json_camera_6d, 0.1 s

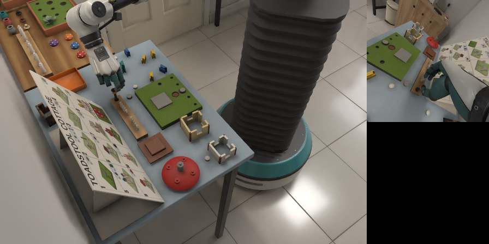R -222 -129 1079, 3 60 80, 56 65 -51, 27, tips 15 25 124, 24 68 125, 6 68 125, -10 40 66, -22 39 60. Base. Camera 1684, -2 -60 -80
{"arm": {"position": [-0.222, -0.129, 1.079], "rotation": [0.830, -0.464, 0.310, 0.557, 0.655, -0.511], "gripper": 0.027, "thumb": [0.015, 0.025, 0.124], "index": [0.024, 0.068, 0.125], "middle": [0.006, 0.068, 0.125], "ring": [-0.010, 0.040, 0.066], "little": [-0.022, 0.039, 0.060]}, "base": [0.000, 0.000, 0.000]}

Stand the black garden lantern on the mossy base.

{"arm": {"position": [-0.231, -0.125, 1.081], "rotation": [0.833, -0.459, 0.309, 0.553, 0.661, -0.508], "gripper": 0.027, "thumb": [0.015, 0.026, 0.124], "index": [0.024, 0.068, 0.125], "middle": [0.006, 0.069, 0.125], "ring": [-0.010, 0.041, 0.065], "little": [-0.022, 0.039, 0.060]}, "base": [0.000, 0.000, 0.000]}
